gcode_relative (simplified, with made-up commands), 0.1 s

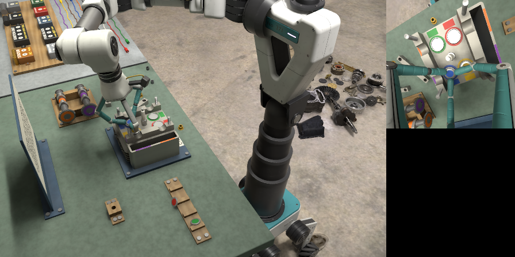R 460 -174 65, -17 -2 -98, 88 45 -16, 18, tips 0 -16 167, 13 8 167, -13 8 167. Camera 760 571 777, -42 -60 -68, -82 57 0

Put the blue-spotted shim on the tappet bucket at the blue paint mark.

G91 G1 X0.0 Y0.0 Z0.0 A0.0 B0.0 C0.0 S18.1
M100 (thumb) 0.0 -2.0 1.0
M100 (index) 2.0 1.0 1.0
M100 (middle) -2.0 1.0 1.0
